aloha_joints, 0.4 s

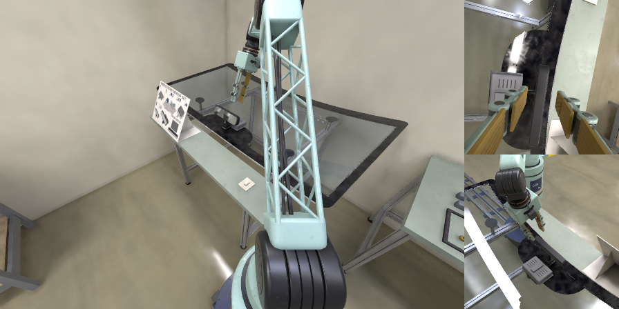R joints 42 50 62 15 82 -45, 759 -537 213, 0 34 -94, 0 94 34, 54. Torso joints 151. Camera 41 155 683, 54 -49 -69, -67 -74 0
[0.731, 0.867, 1.082, 0.261, 1.433, -0.793, 0.31, 0.151]

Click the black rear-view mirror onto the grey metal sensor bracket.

done
